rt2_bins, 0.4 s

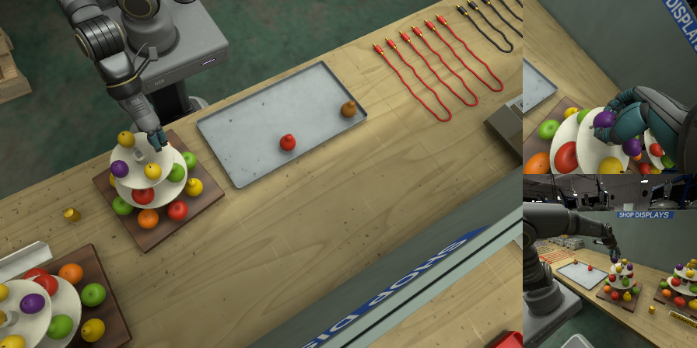R 431 -129 244, 0 0 -100, 100 -2 0, 29, tips 13 18 104, 18 59 105, 4 59 106. Base. Camera 833 -153 909, -30 24 -92, 51 86 6

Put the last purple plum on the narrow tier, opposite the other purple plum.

0 126 128 125 122 132 128 211 128 128 128 128 128 128 128 128 128 128 128 128
